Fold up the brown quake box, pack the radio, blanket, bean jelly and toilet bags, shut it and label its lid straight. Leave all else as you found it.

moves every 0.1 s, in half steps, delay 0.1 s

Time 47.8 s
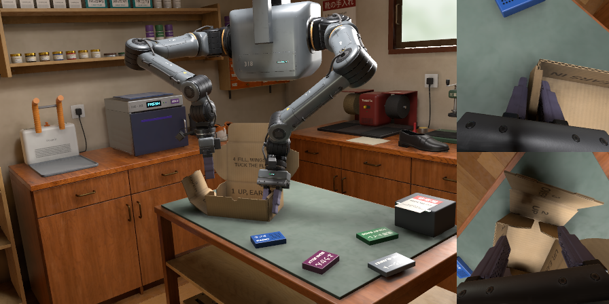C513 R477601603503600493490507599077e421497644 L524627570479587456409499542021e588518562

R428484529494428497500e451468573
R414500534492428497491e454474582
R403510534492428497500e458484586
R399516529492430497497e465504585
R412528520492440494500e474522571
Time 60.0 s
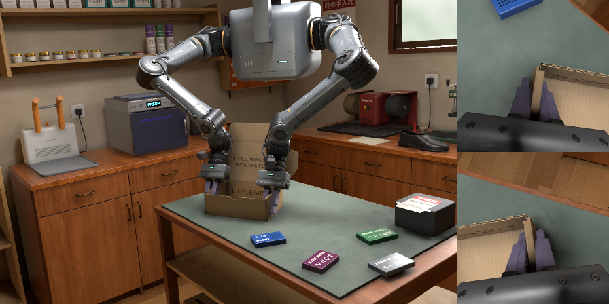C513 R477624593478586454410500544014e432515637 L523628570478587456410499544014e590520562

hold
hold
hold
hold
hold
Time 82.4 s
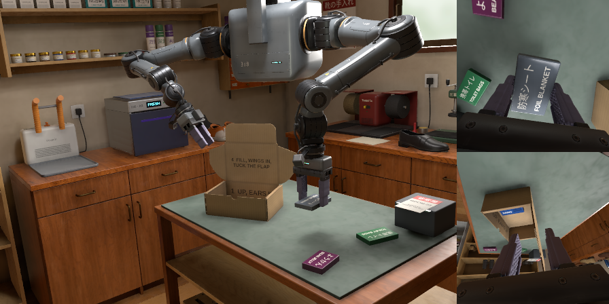C513 R477581627551582474543502590040e405508708 L549608536500600500428500569057e614501544

L427498604501480501500e433514487
L426498602500480500500
L426498602500482500500
L426500605503482500500
L427498604501480499500
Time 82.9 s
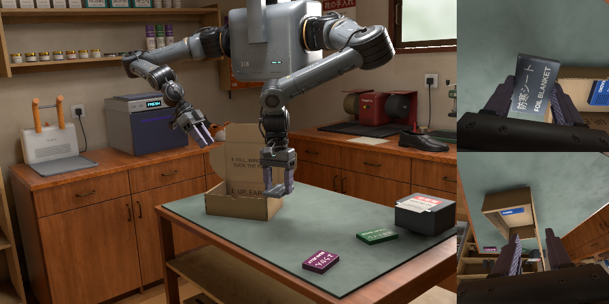C513 R477581627551582474543502590040e405508708 L529608565500600500417500556057e594506541

L427498604500480500500e386522513
L432498597501482501500e382500520
L459500558e423490515
L485498517500496500500
hold
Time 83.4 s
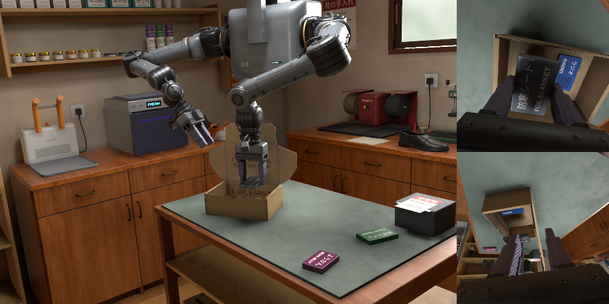C513 R477581627551582474543502590040e405508708 L513607587500600500410499544057e566509544

hold
L500538500
L500576500
L501588501
L501582499
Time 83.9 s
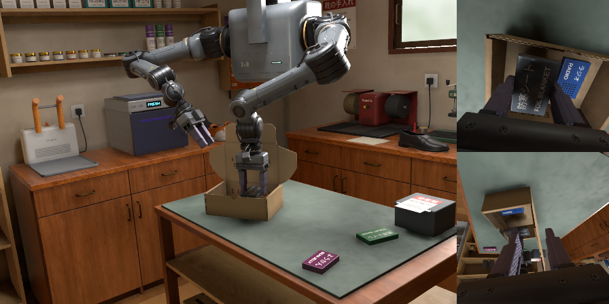C513 R477581627551582474543502590040e405508708 L513618587500600501410500543057e566514545

L501566499
L501546499499500501512
L499522499
L500508500500500500500
hold
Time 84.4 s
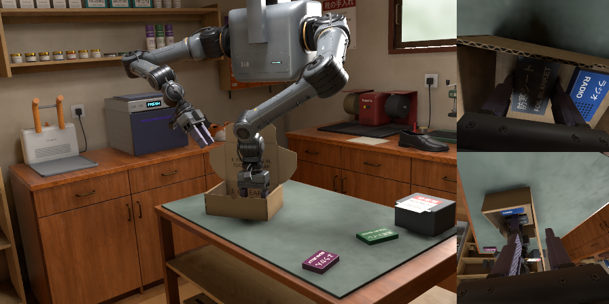C513 R477581627551582474543502590040e405508708 L514631587499600500410499543067e565523549

hold
hold
L499450496e500468489
L499404493e505442479
L498392486e511434476
L506406478500502500500
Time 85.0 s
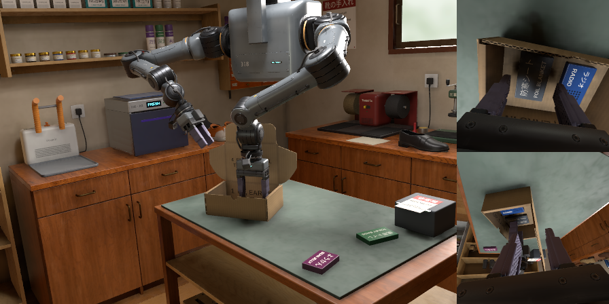C513 R477581627551582473543502590040e405508708 L513618585499600500410499543069e566517546

L519440444500506500500
L533478409501508499500
L540500388501508499500
L542506381500510500503
L545510378500512500500e565476494
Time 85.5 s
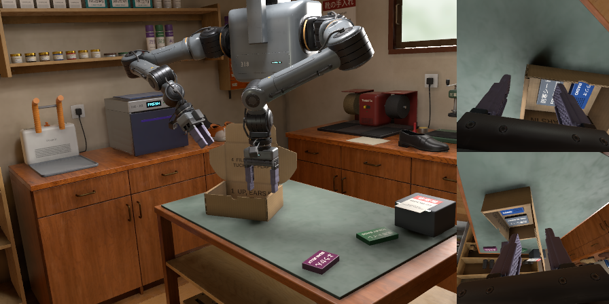C513 R477581627551582473543502590040e405508708 L521608564500600501413499549069e580505541

L545510378500510500500
L544508377499510501500
L545510378499510501500
L545510378499512499500
L543510380499512499500
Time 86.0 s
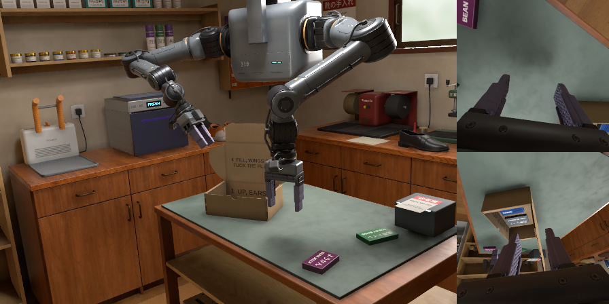C513 R477581627551582473543502590040e405508708 L533611531500600501418499557072e595501540

L542510378499510501503
L545510378500510500500
L545510378500510500500
L539508387497510500500
L526504429497506500500
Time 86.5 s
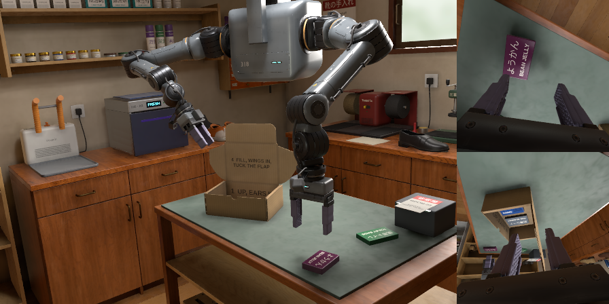C513 R477581627551582473543502590040e405508708 L546613498500600501424499565075e592503540

hold
L501502499
L500500500
hold
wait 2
L497538497500502500497
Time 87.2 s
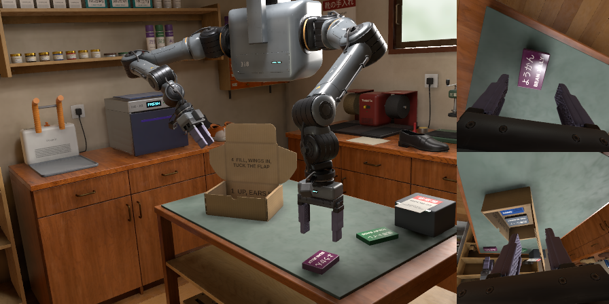C513 R477581627551582474543502590040e405508708 L548614492500600500425500567075e588504540

L496574496
L496580501
L497564497499502499497
L500542497
L500522500497500500497
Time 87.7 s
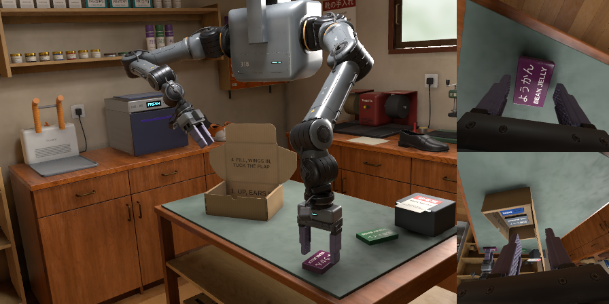C513 R477581627551582474543502590040e405508708 L547629491500600501426500568069e579515543

L501508499
L500502500500500500497
L497500500
L500500500500500500497
hold
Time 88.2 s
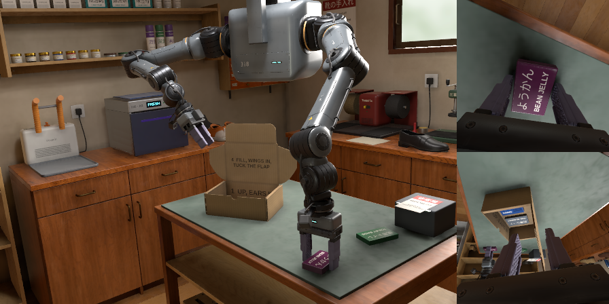C513 R477581627551582474543502590040e405508708 L547632491500600500426500568063e577518544

L500500500500500500497
hold
L500500500500500500497
hold
L500500500500500500497
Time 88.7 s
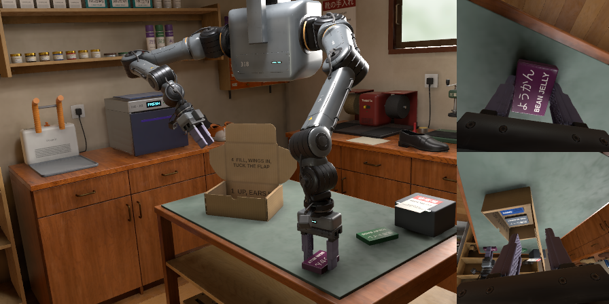C513 R477581627551582474543502590040e405508708 L547632491500600500426500568055e577518544

L500492500
L500456500
L500418500e543430479
L497406506500498500500
L491418522
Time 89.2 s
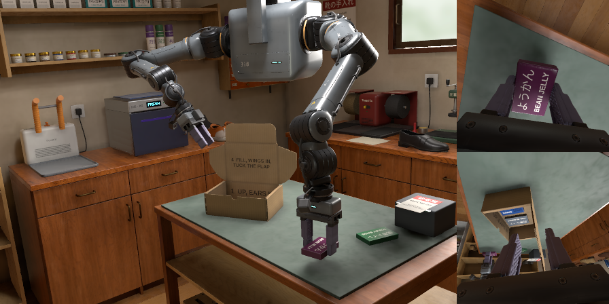C513 R477581627551582473543502590040e405508708 L547620491500600499426501568054e583510542

L476442547503496500500
L464464570500494500500
L456484591500494500500
L452494600500492500500
L449498606503492500500
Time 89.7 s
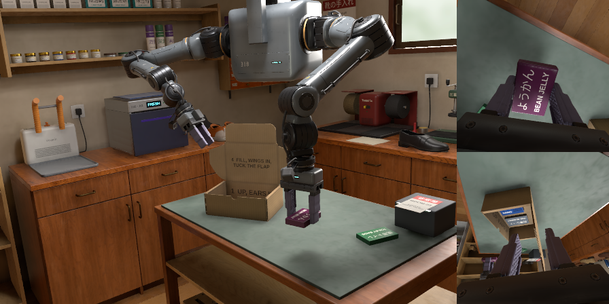C513 R477581627551582474543502590040e405508708 L538608509500600499423501564054e592500540

L447498607503492500500e486502500
L447498607500492500500e475502499
L449498606500492500500e467510500
L449500606503490500500e460512502
L447500607503490500500
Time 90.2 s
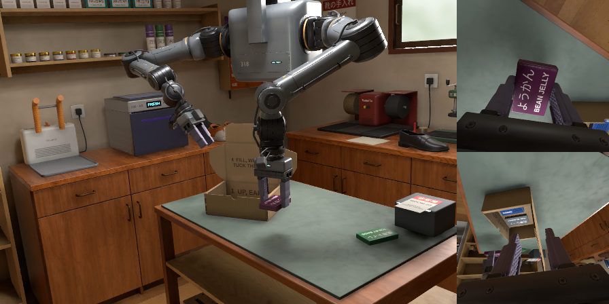C513 R477581627551582474543502590040e405508708 L524608538500600500418500558054e588501540

L449498606500492500500
L447498604500492500500
L449498606500492500500
L447498607500492500500
L449498606501492499500e416516524
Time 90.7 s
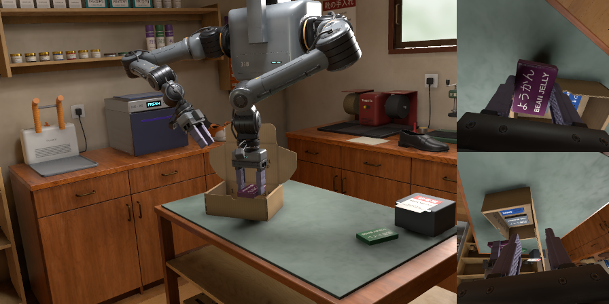C513 R477581627551582474543502590040e405508708 L509607567500600499414500551054e572506542

L449500606501492499500e416518530
L446498606501492501500e410510538
L452498600501492501500e410494541
L471498560e441488528
Le480496511
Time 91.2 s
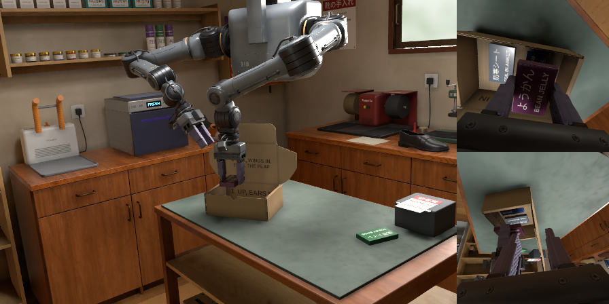C513 R477582627551582474543502590040e405508708 L495607595500600500410500544054e548508551

L500498497
L500500500500500500500
hold
L500506500
L500532497
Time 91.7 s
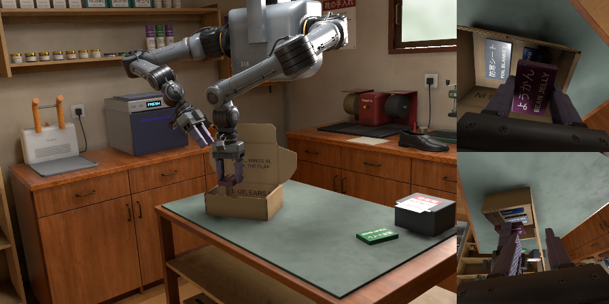C513 R477581627551582474543502590040e405508708 L495607596500600500410500544054e546508552

L501560499
L501572501
L500570500
L499554499
L500534500500500500512
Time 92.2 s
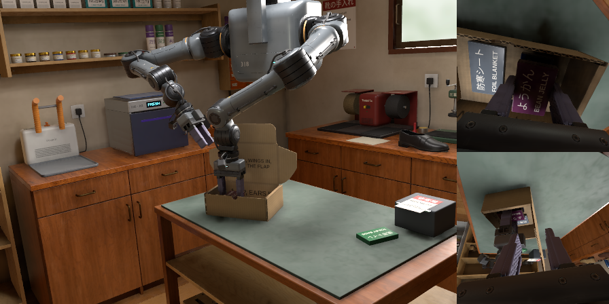C513 R477581627551582474543502590040e405508708 L495624595500600500410500544054e545517555

L501516499
hold
hold
hold
hold
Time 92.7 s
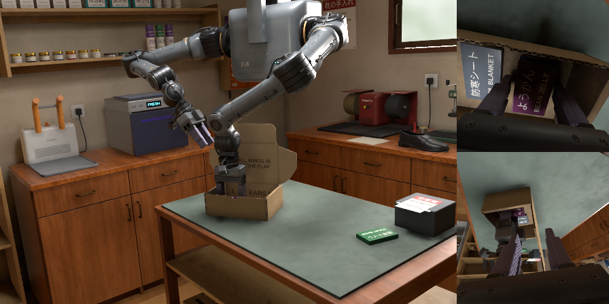C513 R477581627551582474543502590040e405508708 L495627595500600500410500544066e545520556

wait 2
L497452497
L499406493
L512402481499504501500
L536426471500508500503e536442466
L567462451501514499500
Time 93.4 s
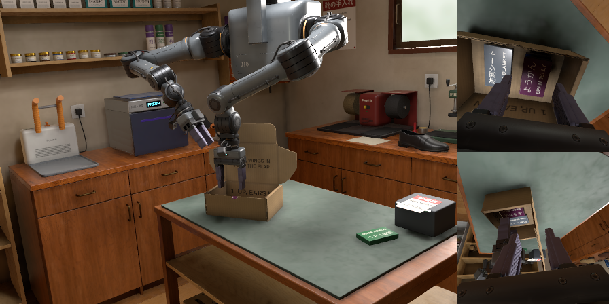C513 R477581627551582473543502590040e405508708 L497610593499600500411500546066e548511552

L591492431501520499500
L607506424500524500500
L609508423500524500500
L606510423500524500500
L606510423499524499503e621476488
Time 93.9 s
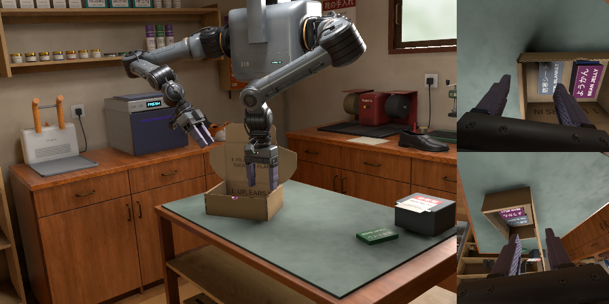C513 R477581627551582473543502590040e405508708 L523608574500600500422500562069e575503541

L607508424499524499500e622474498
L606508423500524500500e621478510
L606508423500524500500e627490521
L606508423500524500503e623500532
L607510424500524500500
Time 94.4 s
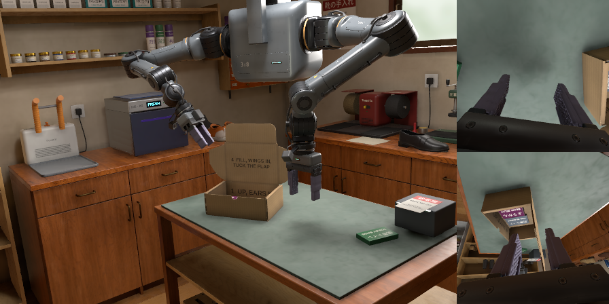C513 R477581627551582473543502590040e405508708 L552610553500600500438500578075e609498543

L604508421500524500500
L604508421499524499500e584502542
L606508423499524499503
L607508424500524500500
L599506427500524500500
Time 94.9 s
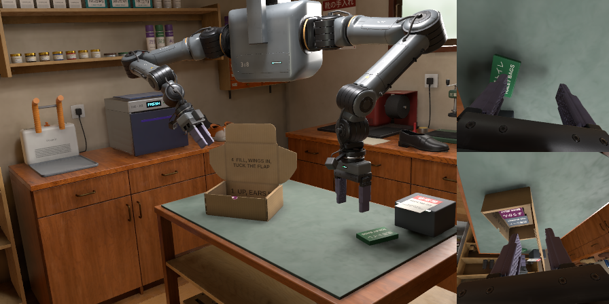C513 R477581627551582474543502590040e405508708 L582613532500600500457500590078e634498554

L562504455
L519502485
L497502500497502500500
hold
L501500501500500500500
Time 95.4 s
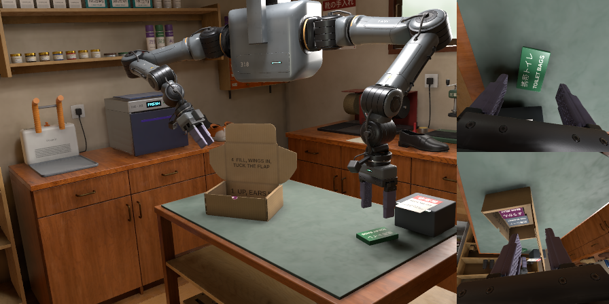C513 R477581627551582474543502590040e405508708 L592614524500600500465500594078e640498558

hold
hold
L499536499500502500497
L499572496
L499578499500502500500
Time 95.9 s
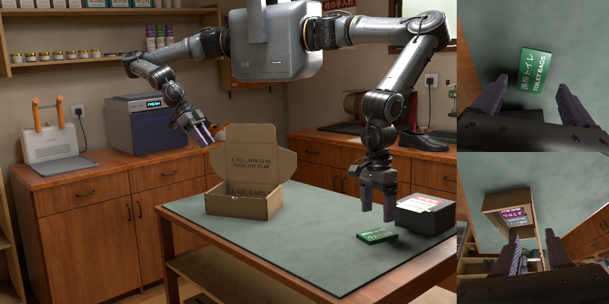C513 R477581627551582474543502590040e405508708 L593619523500600500466500594078e638499557

L499564499500502500500
L500540500500502500497
L500520500
L501508499500500500497
hold
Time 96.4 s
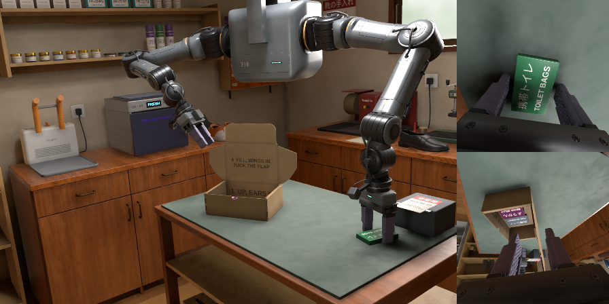C513 R477581627551582474543502590040e405508708 L592631523500600500467500594069e631505553

L500500500500500500497
hold
L500500500500500500497
hold
L500500500500500500497
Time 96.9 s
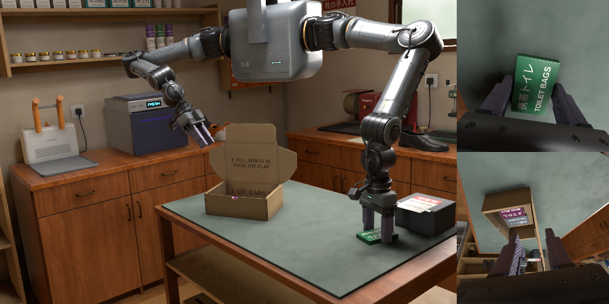C513 R477581627551582474543502590040e405508708 L592632523500600500467500594063e631505553

hold
L500500500500500500497
hold
L500492500500500500497
L500452500
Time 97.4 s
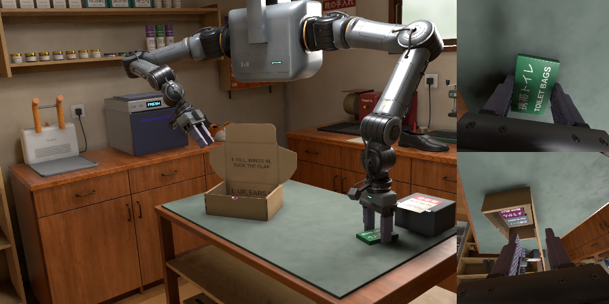C513 R477581627551582474543502590040e405508708 L592631523500600501467500594058e631505553

L497412500
L487402507500496500500
L474416522500492500500
L448444544500484500500
L426470561500478500500
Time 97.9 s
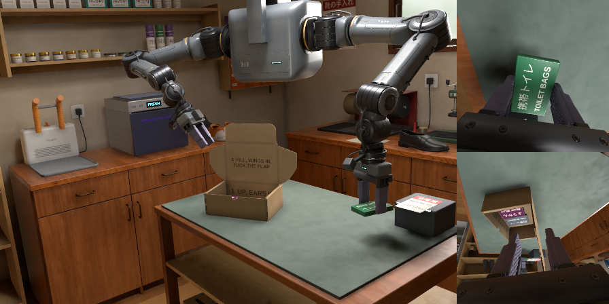C513 R477581627551582474543502590040e405508708 L588611526500600500463500593057e639498558

L409488572501476499500
L401496579501474499500
L398498582500472500500e428508458
L400500583500470500500
L400498580501470501500
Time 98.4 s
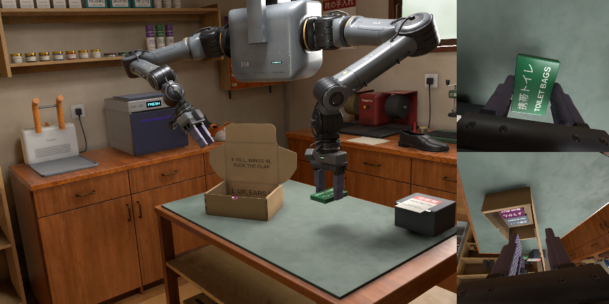C513 R477581627551582474543502590040e405508708 L563608547500600500441501581057e627500550

L398500582501470501500
L400498580500470500500
L398498582500472500500e376524479
L401498582501472501500e373522490
L400498580503470500500
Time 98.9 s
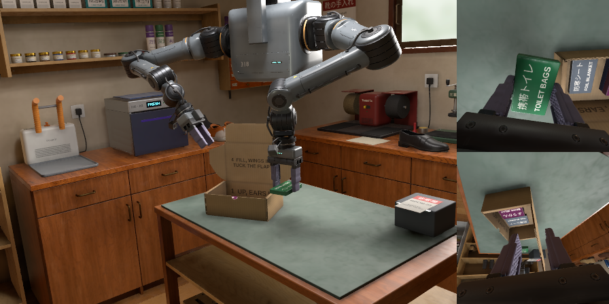C513 R477582627551582474543502590040e405508708 L535608569500600500422500562057e598506541

L398498582501470499500e364520513
L407498576500472500500e363498521
L442498546
L483498514500494500500
hold
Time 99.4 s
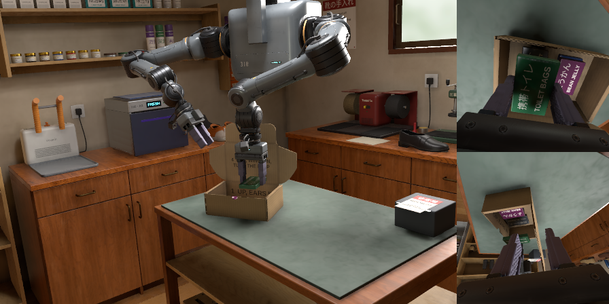C513 R477581627551582474543502590040e405508708 L513607586500600500410500544057e566509544

hold
L500534500
L501566499
L500578500
L500574497
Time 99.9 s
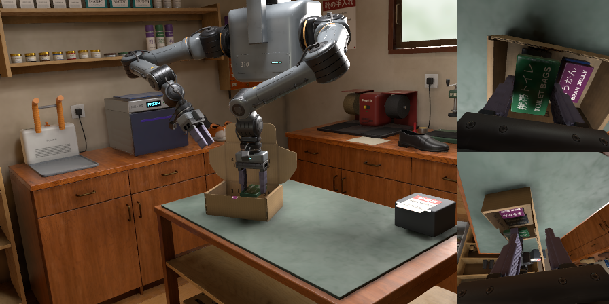C513 R477581627551582474543502590040e405508708 L513616586500600501410500544057e565513545

L500556500
L501536501499500501513
L499516499
L499504499500500500500
hold
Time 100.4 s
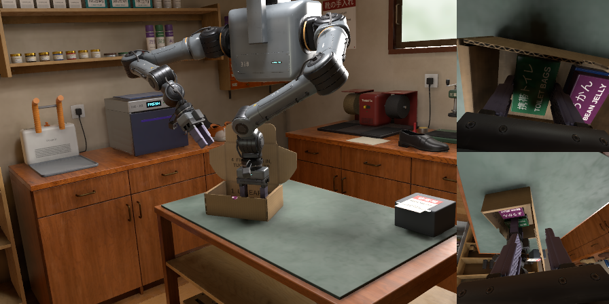C513 R477581627551582474543502590040e405508708 L513628586500600500410500544058e565521548

hold
hold
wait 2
L500450497
L500402494500498500500e509440478
L505390487504490502500e525432474
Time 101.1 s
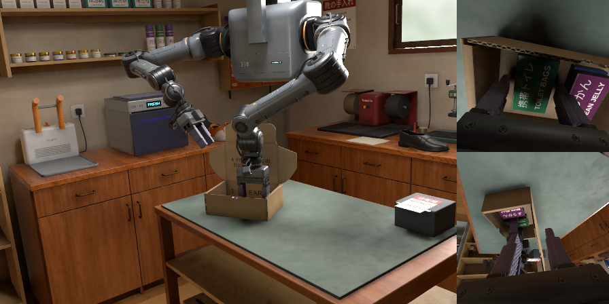C513 R477582627551582474543502590040e405508708 L513624586500600500410500544070e565519547

L516404488508480503500
L534422484517462506500
L549438479522448509500
L557446476525440509500
L556450478527438511497
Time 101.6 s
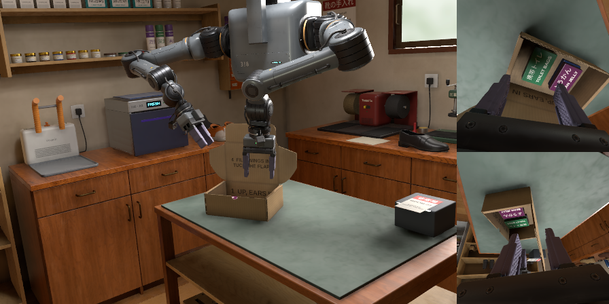C513 R477581627551582473543502590040e405508708 L520599582493599510402492518070e585506541

L554452482527438511500
L556454489527438511500
L554462502527438511500
L549472514525444512500
L529484514515466508500
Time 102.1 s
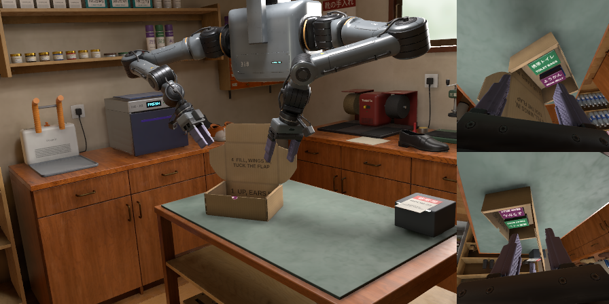C513 R477581627551582473543502590040e405508708 L535587579472593524411485457070e624501548

L510494505506488503492
hold
hold
hold
hold
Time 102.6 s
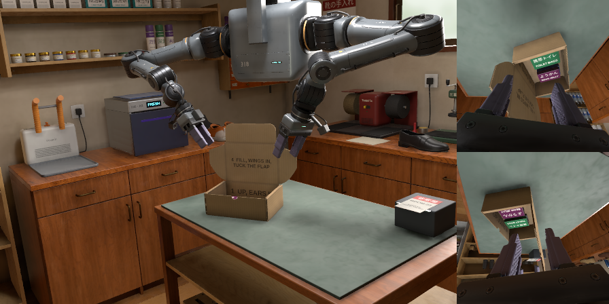C513 R477581627551582474543502590040e405508708 L539584580465590526420485442062e634500554

R497500500501502499500 L497500500 B499500501
R494500500 L492500497500502500500 B498500504
R489500500500504500500 L483500491500504500500 B495500507
R484500498 L475500488500504500500e469496482 B493500511
R480500499500506500500 L469500488500506500500 B490501515
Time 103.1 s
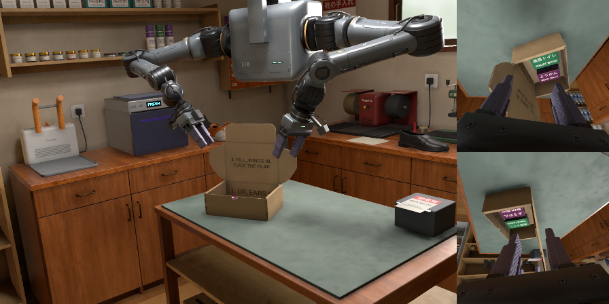C513 R477581627551582473544502590040e405508708 L538584580465590526419485443062e634501554

R476500498500508500500 L465500483500506500500 B489501518
R475502499500508500500 L462500483500508500500 B488500519
R469500499500508500500 L455500482500508500500 B487500520
R469498499500508500500 L455500482500508500500 B486500521
R472500499500508500500 L460500480499508499500 B486501521
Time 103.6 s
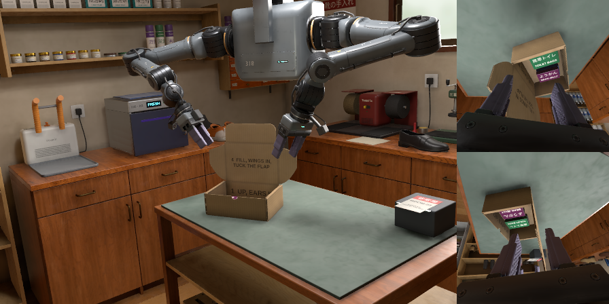C513 R477581627551582474544501590040e407506708 L538584580465590526420485442062e634501559

R473500498500508500500 L461500482500508500500 B487501519
R475500496500506500500 L462500483500506500500 B489500517
R479500498500506500500 L468500486500506500500 B491500515
R482500498 L473500489 B492500513
R489500500500504500500 L483500491500504500500 B494501509
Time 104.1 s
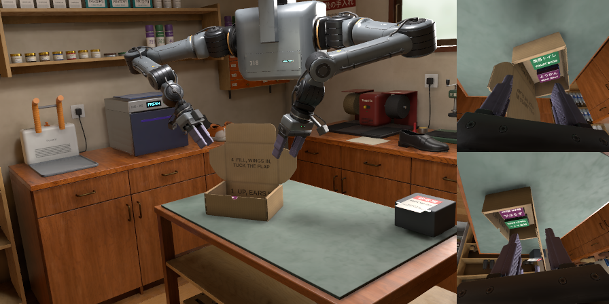C513 R477581627551582474544501590040e408504709 L538584580465590526420486442062e634502565

R493500501 L490500495 B497500505
hold
hold
hold
hold
R500500500 L523494528510474505489
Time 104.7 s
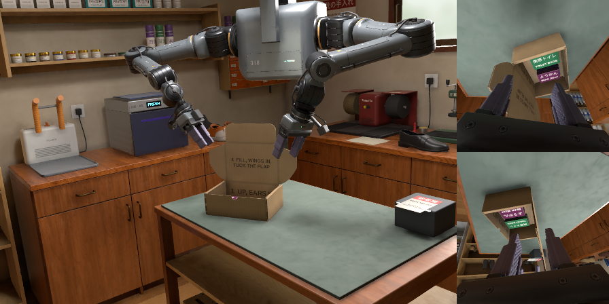C513 R477581627551582474544501590040e409504709 L539584580465590526420486442062e634502567

L546490552521448511478
L560490564524438513500
L552488558522442512500
L530492535515464508500
L510496510506488503500
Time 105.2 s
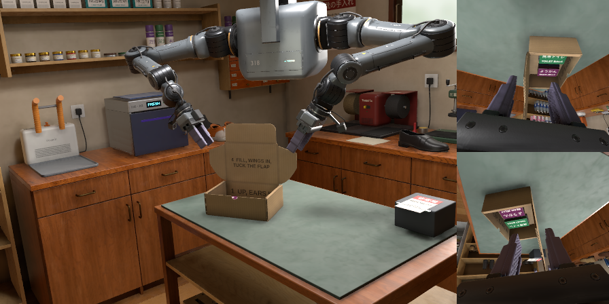C513 R477581627551582474544501590040e409504709 L549582592448583521451492413044e657503581

L500498500500498500500
L500500500
hold
hold
hold
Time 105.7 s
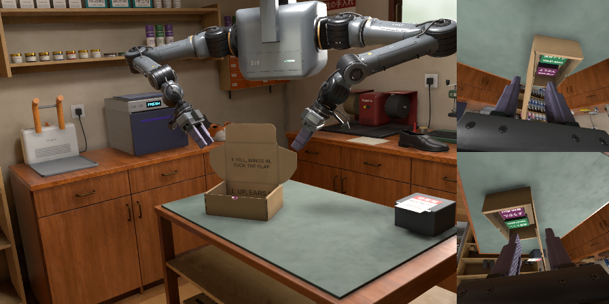C513 R477581627551582474544501590040e409504709 L551582593446582520457493410040e660503583

R514522498497500503500 L486524505
R527544494494500503500 L474544511
R533552491494500503500 L470552512
R530546491494500503472 L471546510500500503472
R519528496 L484528507e479512489
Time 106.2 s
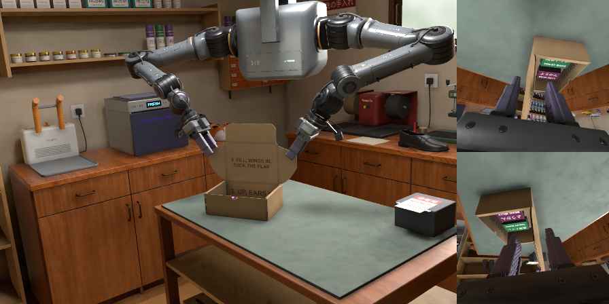C513 R483590625550582471543505590040e409508705 L545591595446582520456493410040e654508580

R506510500499502501500 L496510504500500500500e492500494
L499500499
hold
hold
hold
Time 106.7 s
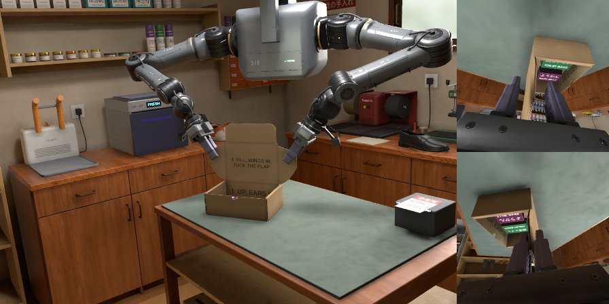C513 R484593625549582470544507590012e409511704 L544593596446581520456493410040e652510578

hold
hold
hold
R500500500500492500500 L500500500499508499500
R499500496501460504500 L497500497497540497500
